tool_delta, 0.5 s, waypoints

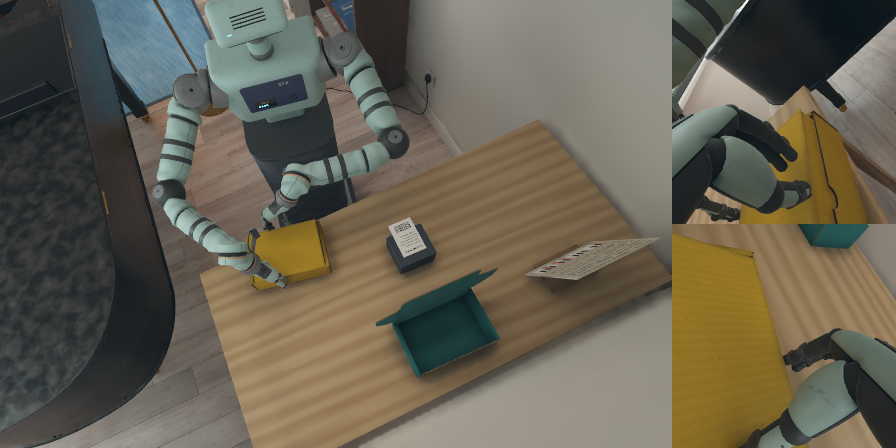R -322 1169 345, -11 96 27, 76 26 -59, 81, tips 13 -10 104, 18 85 106, 3 89 105. L -311 1114 491, -7 100 -7, 83 9 54, 20, tips 13 -23 105, 18 -56 105, 4 -56 105. Base. Camera 1250, -10 92 39, 99 11 0

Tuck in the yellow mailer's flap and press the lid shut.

R499501494499500500497t499507502i500503499m500500500 L456491541489503490501t500500499i500500500m500500500 B500500500
